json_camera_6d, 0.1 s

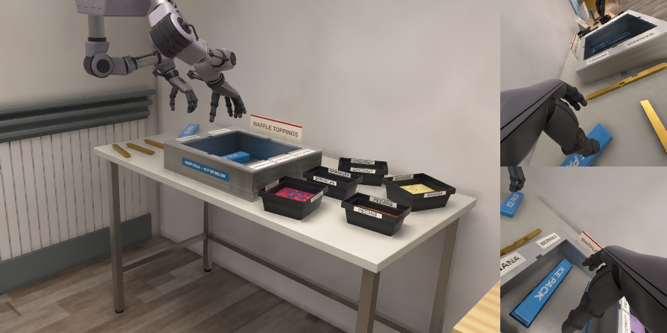R -97 -178 1838, -4 95 31, 61 -23 76, 96, tips 15 -12 123, 26 105 124, 5 106 125, -16 106 122, -40 102 103. L -298 -251 2249, -7 97 25, -93 -15 33, 66, tips 15 -6 125, 24 -87 126, 5 -88 126, -14 -88 122, -37 -87 110. Base. Camera 1427, 4 -95 -31
{"right": {"position": [-0.097, -0.178, 1.838], "rotation": [-0.792, -0.216, 0.571, 0.610, -0.225, 0.760], "gripper": 0.096, "thumb": [0.015, -0.012, 0.123], "index": [0.026, 0.105, 0.124], "middle": [0.005, 0.106, 0.125], "ring": [-0.016, 0.106, 0.122], "little": [-0.040, 0.102, 0.103]}, "left": {"position": [-0.298, -0.251, 2.249], "rotation": [-0.358, 0.207, -0.910, -0.931, -0.150, 0.332], "gripper": 0.066, "thumb": [0.015, -0.006, 0.125], "index": [0.024, -0.087, 0.126], "middle": [0.005, -0.088, 0.126], "ring": [-0.014, -0.088, 0.122], "little": [-0.037, -0.087, 0.110]}, "base": [0.000, 0.000, 0.000]}

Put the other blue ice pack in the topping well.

{"right": {"position": [-0.097, -0.178, 1.839], "rotation": [-0.792, -0.217, 0.571, 0.610, -0.226, 0.760], "gripper": 0.096, "thumb": [0.015, -0.012, 0.123], "index": [0.026, 0.105, 0.124], "middle": [0.005, 0.106, 0.125], "ring": [-0.016, 0.106, 0.122], "little": [-0.040, 0.102, 0.103]}, "left": {"position": [-0.293, -0.245, 2.277], "rotation": [-0.301, 0.215, -0.929, -0.952, -0.133, 0.277], "gripper": 0.066, "thumb": [0.015, -0.006, 0.124], "index": [0.024, -0.088, 0.126], "middle": [0.005, -0.089, 0.126], "ring": [-0.014, -0.088, 0.122], "little": [-0.036, -0.088, 0.110]}, "base": [0.000, 0.000, 0.000]}
